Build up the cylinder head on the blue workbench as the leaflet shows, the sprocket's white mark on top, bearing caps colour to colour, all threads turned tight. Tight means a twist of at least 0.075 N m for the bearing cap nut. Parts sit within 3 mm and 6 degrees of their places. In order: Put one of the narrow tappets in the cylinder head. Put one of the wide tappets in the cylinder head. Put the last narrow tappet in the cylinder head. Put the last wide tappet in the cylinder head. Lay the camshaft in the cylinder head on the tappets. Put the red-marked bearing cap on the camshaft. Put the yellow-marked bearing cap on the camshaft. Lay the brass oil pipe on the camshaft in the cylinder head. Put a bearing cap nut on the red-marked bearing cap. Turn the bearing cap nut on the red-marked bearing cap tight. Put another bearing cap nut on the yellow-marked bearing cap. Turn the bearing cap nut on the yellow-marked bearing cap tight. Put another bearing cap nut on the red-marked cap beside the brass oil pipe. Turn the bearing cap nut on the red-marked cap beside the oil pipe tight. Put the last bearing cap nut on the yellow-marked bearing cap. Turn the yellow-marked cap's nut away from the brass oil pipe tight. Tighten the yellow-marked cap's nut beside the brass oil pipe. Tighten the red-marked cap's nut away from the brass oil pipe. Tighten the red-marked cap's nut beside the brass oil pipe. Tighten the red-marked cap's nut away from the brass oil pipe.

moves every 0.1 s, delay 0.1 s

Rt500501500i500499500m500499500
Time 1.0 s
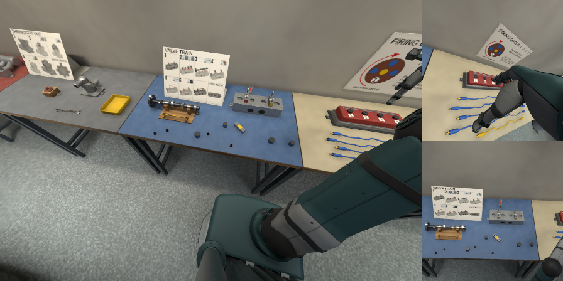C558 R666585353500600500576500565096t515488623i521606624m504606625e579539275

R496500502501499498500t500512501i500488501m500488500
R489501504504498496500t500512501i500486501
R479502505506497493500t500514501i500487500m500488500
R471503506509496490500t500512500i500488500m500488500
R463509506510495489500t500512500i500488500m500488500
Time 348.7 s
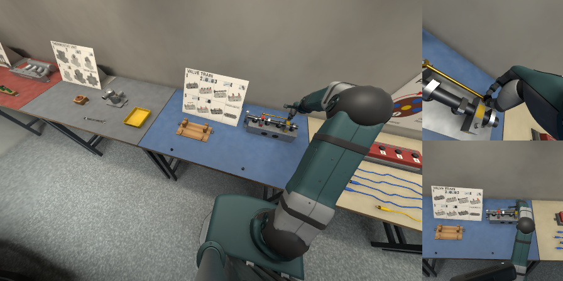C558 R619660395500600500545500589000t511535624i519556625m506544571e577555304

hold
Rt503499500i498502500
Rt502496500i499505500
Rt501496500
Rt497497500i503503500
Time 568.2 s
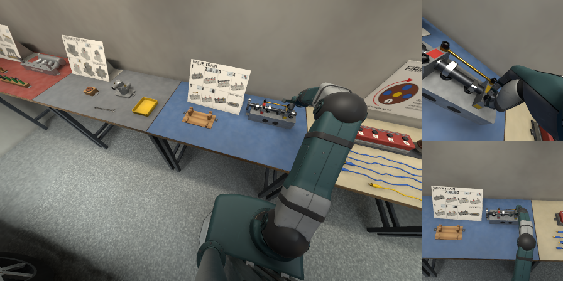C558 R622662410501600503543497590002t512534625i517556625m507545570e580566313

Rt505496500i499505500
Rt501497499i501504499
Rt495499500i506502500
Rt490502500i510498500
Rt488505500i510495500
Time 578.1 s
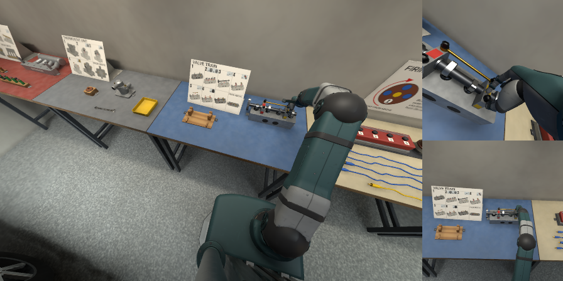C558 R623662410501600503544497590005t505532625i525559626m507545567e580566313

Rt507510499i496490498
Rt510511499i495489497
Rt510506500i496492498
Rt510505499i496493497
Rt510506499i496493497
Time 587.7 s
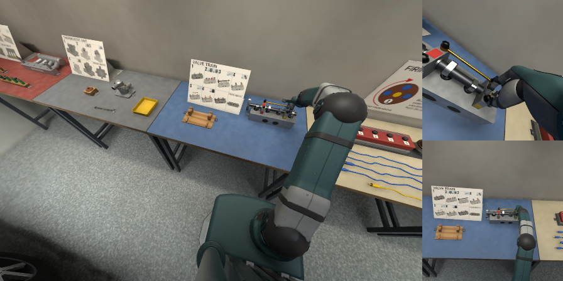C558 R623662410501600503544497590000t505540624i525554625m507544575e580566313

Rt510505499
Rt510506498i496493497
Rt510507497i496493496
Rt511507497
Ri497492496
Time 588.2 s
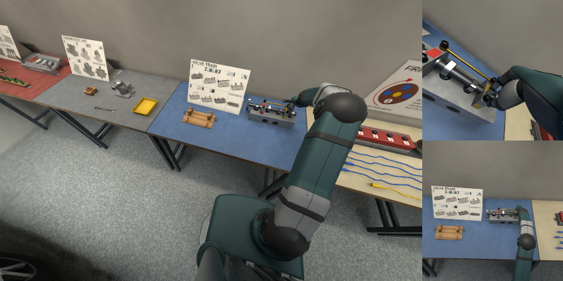C558 R623662410501600503544497590000t507539623i520556624m507544575e580566313

Rt512507498
hold
Rt509503499i501495498
Rt508496501i500502500
Rt508490502i499507501
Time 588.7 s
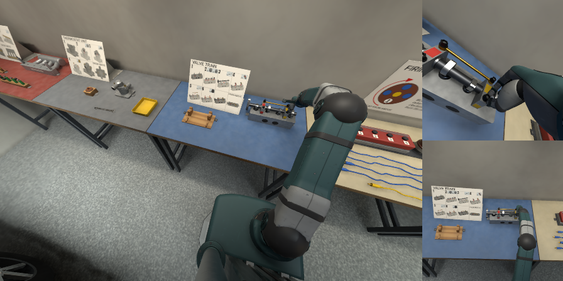C558 R623663410501600503544497590000t508538623i516557624m507544575e580566313

hold
Rt503496500
hold
Rt499499500
Rt500500501
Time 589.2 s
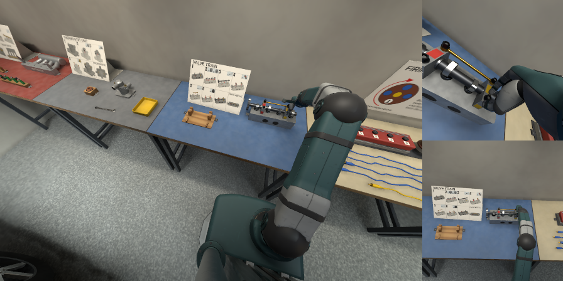C558 R623662410501600503544497590010t515529624i515563625m507544575e580566313

Rt500501500
Rt500501500i500501501m500499499
hold
Rt500498500i500503500
hold
R500501500
Rt500499500
R500501500
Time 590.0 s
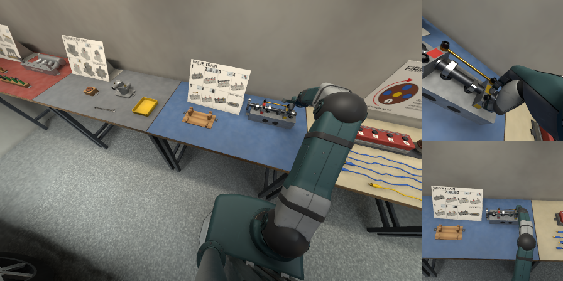C558 R623663410501600503544497590012t515528625i515566625m507544574e580566313

R500501500
hold
R500502500
hold
R500500500
Ri499501501
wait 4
Rt500506500i501494500m499500500
hold
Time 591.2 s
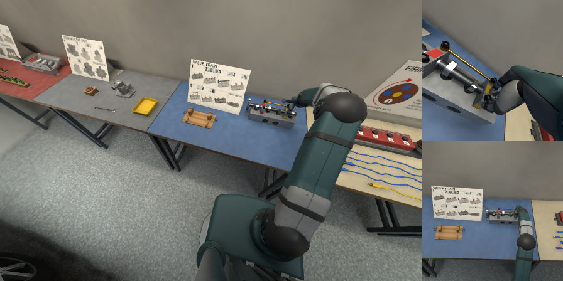C558 R623662410501600503544497590012t515528625i515566626m507544574e580566313

Ri501492500
Rt500500499i501492500
Ri501492499
Ri501491499
Rt500506499i501493497m500500499
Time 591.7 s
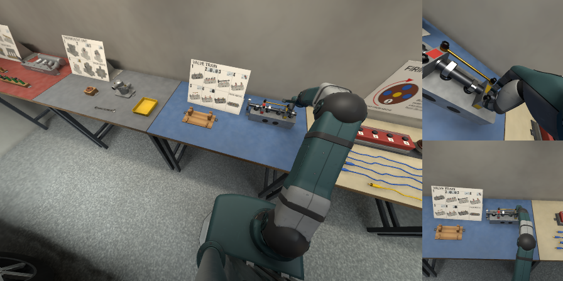C558 R623662410501600503544497590005t515531624i516557627m506543574e580566313

Rt501510498i502489496m500500497
R500502499t501514497i502487494
Rm500500497
Ri502487495m500500497
Rm500500497
Rm500500497
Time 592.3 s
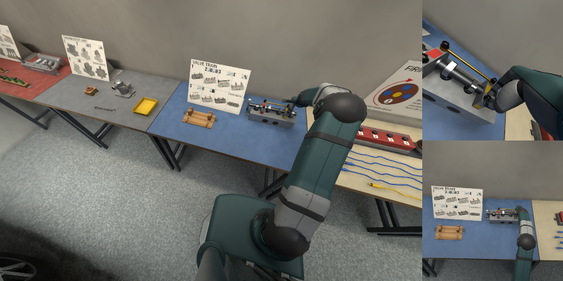C558 R623662410501600503544497590002t514533624i516556626m506544570e580566313

R500502500
Rm500500497
hold
Rm500500497
hold
Rm500501497
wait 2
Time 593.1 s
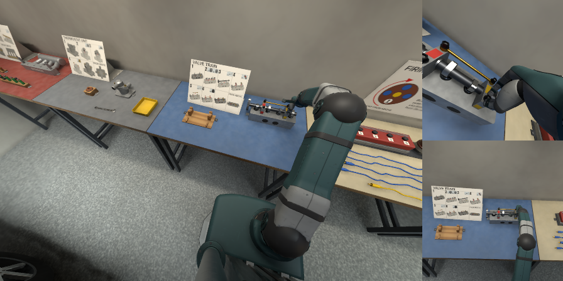C558 R623662410501600503544497590002t514533624i516556626m506545564e580566313

hold
R500500500
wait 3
Rt501507498i501492497
Rt500501500i500499500
Rt500498500i500502500
Rt500496500i499504500
Rt500495500i499508500m500500502
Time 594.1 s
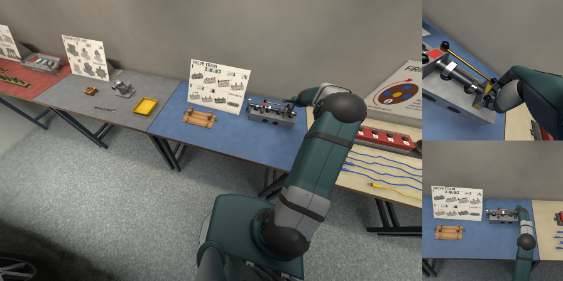C558 R623662410501600503544497590005t514531624i516558626m506545563e580566313

Rt501496500i499508499m500501504
Rt501500500i499507499m500499506
Rt501502500m500497506
R500496500i500500501m500499506
R500487500i500498501m500500505
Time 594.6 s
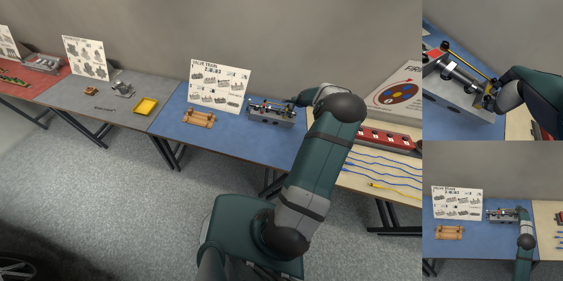C558 R623662410501600502544497590011t515529624i515566625m506543570e580566313

R500479500m500500502
R500476500m500500502
R500480500
R500489500
hold
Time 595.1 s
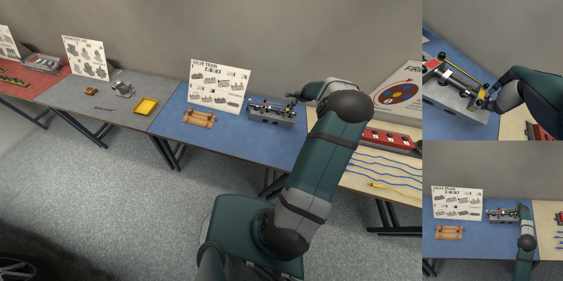C558 R623653410501600503544497590010t515529624i515564626m506543574e579562310

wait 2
Rt500497501i500504501m500500503
Rt500486502i500517502m499502517
Rt500472501i500526501m498521540
Rt501468499i504533498m497545546
Rt500472497i503523497m498554532
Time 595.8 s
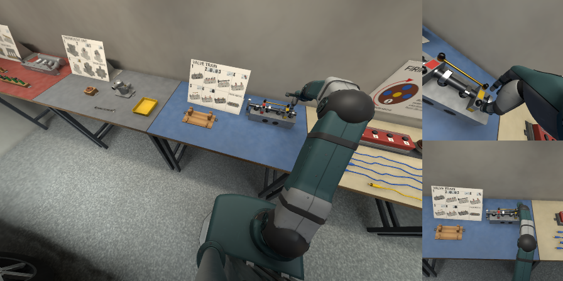C558 R623652410501600503544497590032t515516626i515580628m505546595e579562310

Ri505514497m500539511
Rm501523500
hold
Rt500501500i501499500m500501499
Rt500516502i501488501m500489500
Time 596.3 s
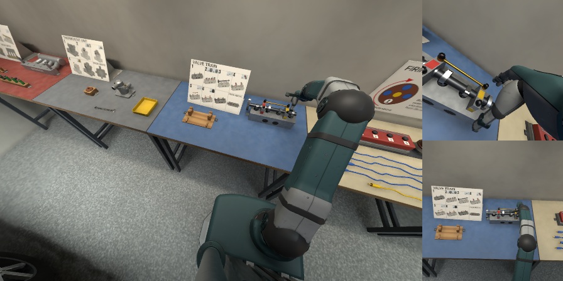C558 R623652410501600503544497590096t515488623i521604625m504604626e579562310

Rt500516501m500488500
Rt500513500i500491499m500488500
Rt500510500i500493499m500488500
Rt500513500i500490500m500488500
Rt500514500i500488500m500488500
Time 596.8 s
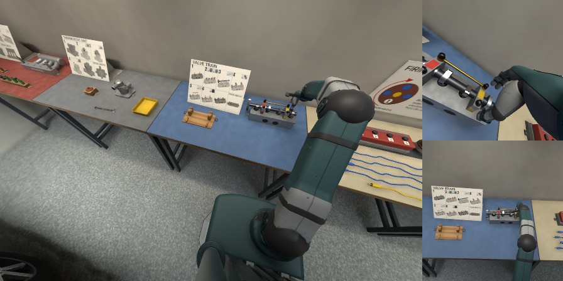C558 R623652410501600503544497590068t515506624i521589625m504589625e579562310

Rt500511500i500489500m500488500
Rt500509500i500488500m500488500
Rt500501500i500498500m500499500
Rt501511498i500492499m500497499
Rt500503500i500495500m500496500
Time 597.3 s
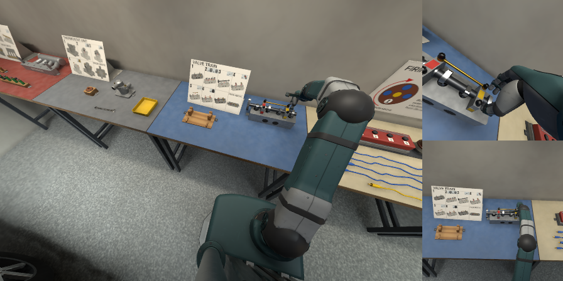C558 R623652410501600503544497590035t515522625i521573626m504572625e579562310

Rt500503500i500495500m500495500
Rt500503500i500497500m500499500
Rt501515496i499490497m500496498
Rt500499500i499500500m500499500
Ri500503501
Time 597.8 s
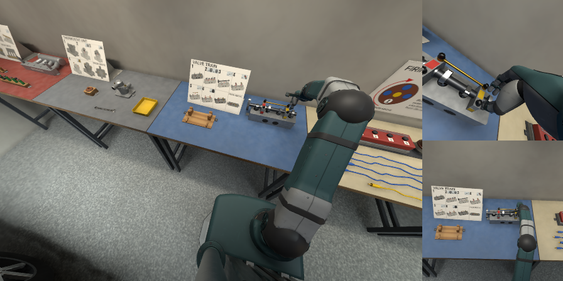C558 R623652410501600503544497590021t516531623i521565625m504568625e579562310

hold
hold
R500501500
hold
R500501500
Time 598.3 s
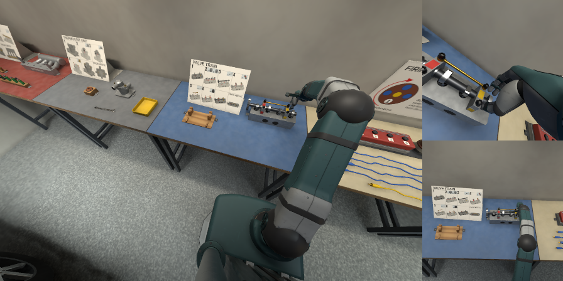C558 R623653410501600503544497590027t515526624i521568626m504568625e579562310

R500501500
R499501500
R499502500501500500500
R499502500
R500502500
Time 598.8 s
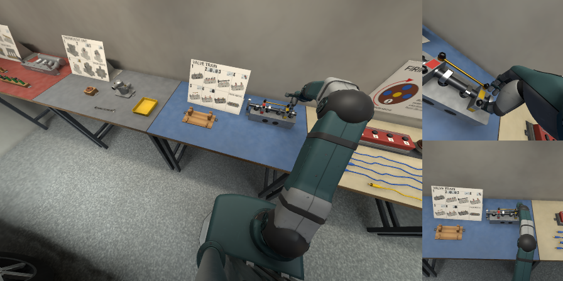C558 R622653410501600503544497590027t515526624i521568626m504568625e579562310

R499502500
R499503500
R499504500
R499504500501500499500
R499504500
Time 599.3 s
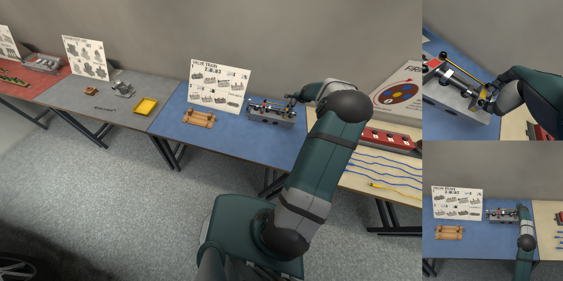C558 R622655411501600503544497590027t515526624i521568626m504568625e579563310

R498504500
R498506500500500500500
R498507500501500500500
R499505499
hold
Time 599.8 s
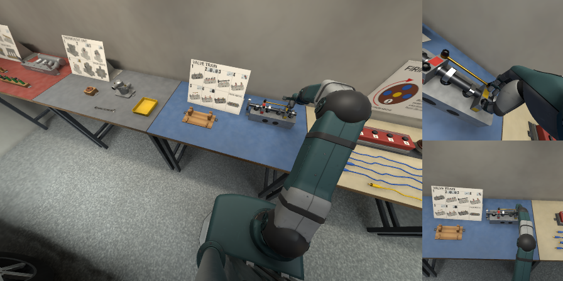C558 R621658411502600505543495590027t515526624i521568626m504568625e579563311

R500500500
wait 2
R500503500
R500508500500499499500
R500511501
R500510501
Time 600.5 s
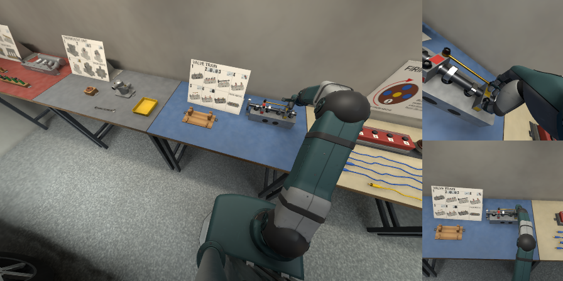C558 R621660411502600505543494590027t515526624i521568626m504568625e579564312

R500506500
hold
hold
hold
Rt501512500m500491499
hold
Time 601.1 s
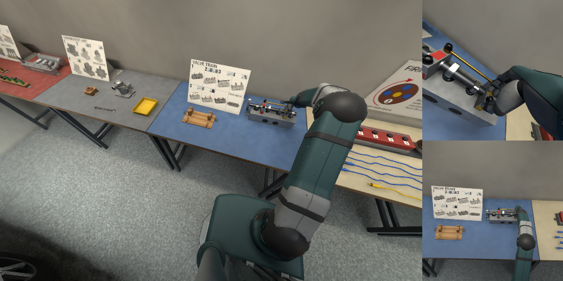C558 R621663411502600505542494590027t515526624i521568626m504568625e579565312

Rt501513500m500491499
Rt501511499m500490498
Rt501517496m500490497
Rt501522493m500489496
Rt500521493m501488495
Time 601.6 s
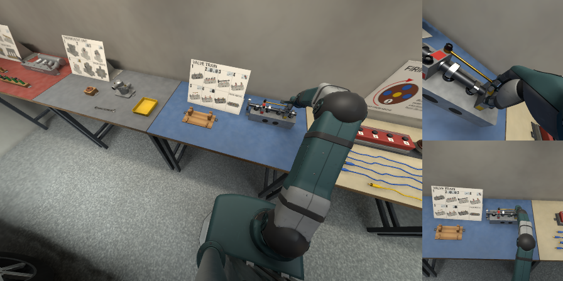C558 R621662411502600505542494590010t517537625i521568626m504557625e579565312

Rt499520493m501487493
Rt497518493
Rt496516494
hold
hold
Rt498515493
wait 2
Rt498516493
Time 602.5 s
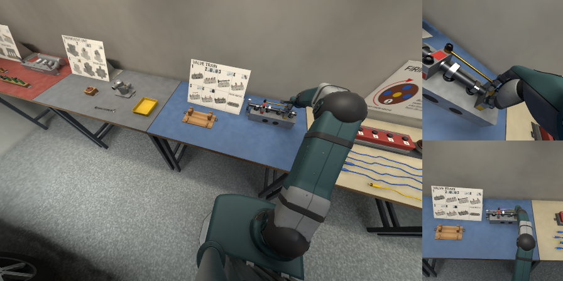C558 R621662411502600505542494590010t516538625i521568626m503557625e579565312

hold
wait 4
R501500500501503503500
R502499500501506505500
R502499500502507505500
R502500500503507505500
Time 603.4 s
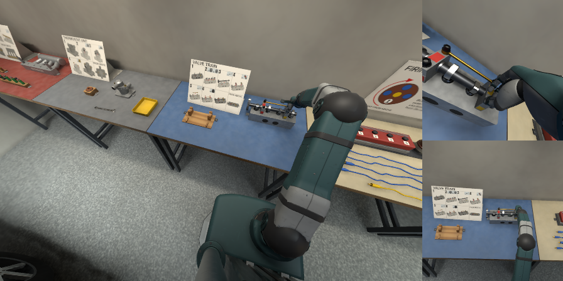C558 R621662411499600506546495588010t516537624i521568626m503557625e579565312

R502500499503507505500
R502500499503507505500
R502500499503507505500
R502500499503507504500
R501500499502504503500
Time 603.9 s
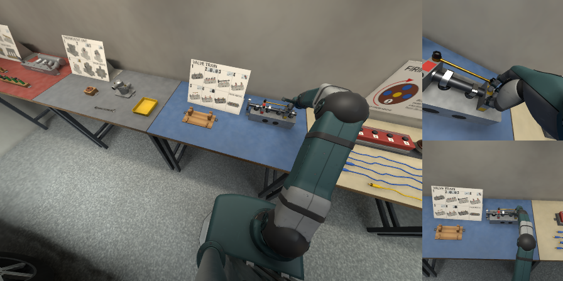C558 R621662411492599512558495582010t515537624i521568626m503557625e580565312

hold
hold
R501500499503503501500
R501500498505506503500
R501500498507507503500
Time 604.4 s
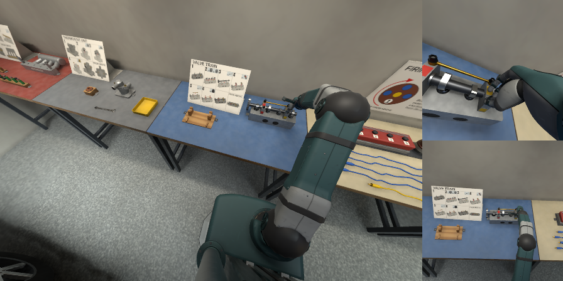C558 R621662411490598516562494578010t515537624i521568626m503557624e580564311

R501500498507506503500
R501500498507506503500
R501500498508506503500
R501500498508506503500t499516493
R501500498508506503500
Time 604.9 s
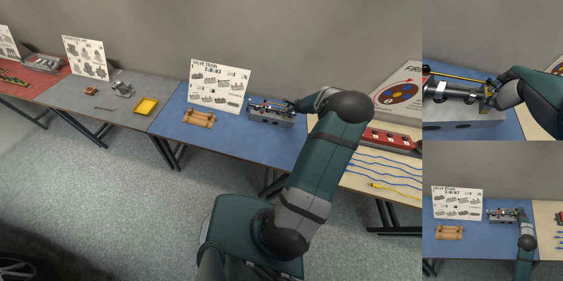C558 R621662411487594530571487569010t515537624i521568626m503557624e580563310

R501500499505504502500
hold
hold
Rt505515494
Rt508515494
Rt510514494
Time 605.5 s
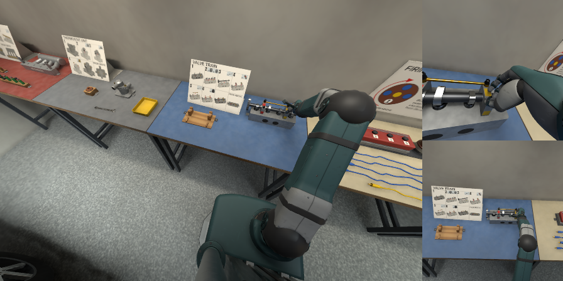C558 R622662411487591538575484564010t516537624i521568626m503557624e580562310

Rt505507496
Rt501503498m501490494
Rt497502499m501490494
Rt495502499m502489493
Rm502489493
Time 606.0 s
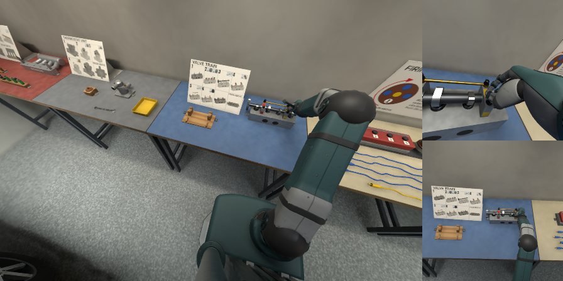C558 R622662411487591538575484564000t523551617i521568626m503553623e580562310

hold
hold
Rm499489493
hold
hold
Rm502489493
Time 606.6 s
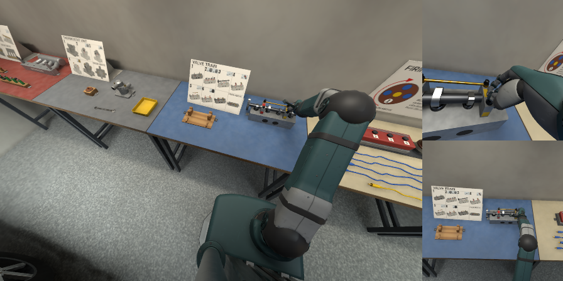C558 R622662411487591538575484564000t520552617i521568626m503553622e580563310

hold
Rt496480507i500498500m501504501
R497497498t495474508i500500499m499514503
R497494498t495474507m499517503
R499495499498499499500t496480504i500501500m499515502
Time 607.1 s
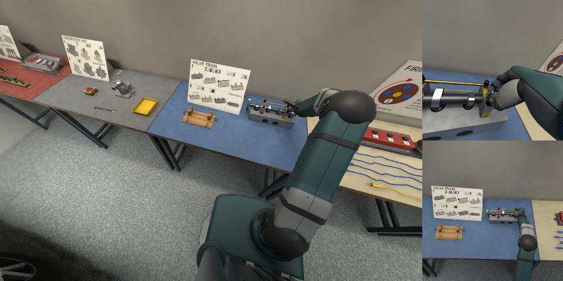C558 R622661411487591538575484564005t519542621i521567625m505558624e580562310

R501495501496497498500t498493500m500504500
R500496501492494496500t500499500m500499500
R498498502490490494500t500502500m500497500
R498500502489489493500
R499500502489488493500
